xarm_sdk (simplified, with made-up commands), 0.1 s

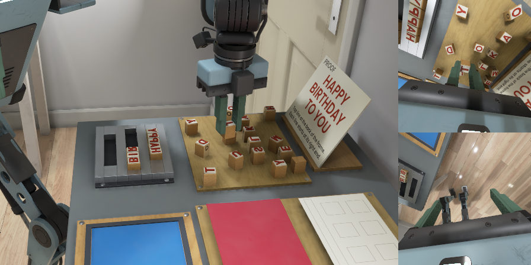R 387 -192 195, 0 0 -100, 0 -100 0, 110. L 567 185 65, 0 0 -100, 49 87 0, 20. Base. Camera 963 -470 493, -50 71 -51, 81 59 4
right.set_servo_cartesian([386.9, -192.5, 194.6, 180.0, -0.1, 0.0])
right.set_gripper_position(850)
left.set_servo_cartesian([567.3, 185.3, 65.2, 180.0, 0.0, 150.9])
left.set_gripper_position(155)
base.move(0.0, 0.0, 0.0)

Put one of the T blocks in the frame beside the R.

right.set_servo_cartesian([387.0, -192.5, 194.2, 180.0, 0.0, 0.0])
left.set_servo_cartesian([557.9, 179.2, 72.2, 180.0, 0.0, 162.4])
left.set_gripper_position(1)
base.move(-0.1, -0.1, 0.0)
